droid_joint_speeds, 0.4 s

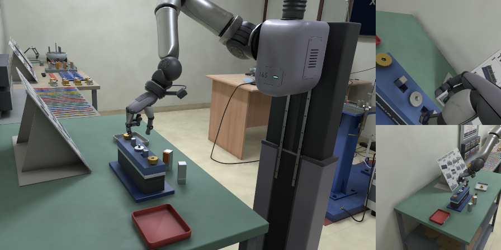R joints 134 36 19 126 44 42 -64, 469 -168 142, 0 0 -100, 99 -16 0, 24, tips 13 14 105, 13 65 105, 6 36 62, -8 34 56. Torso joints 828. Base. Camera 886 547 436, -61 -73 -31, -78 63 5

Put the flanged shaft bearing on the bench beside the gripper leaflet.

[-0.05, -0.04, 0.03, -0.04, 0.01, 0.01, 0.03, 0.71, 0.000, 0.000, 0.000, 0.000, 0.000, 0.000, 0.000, 0.000, 0.000, 0.000, 0.000, 0.000, 0.000, 0.000, 0.000, 0.000]
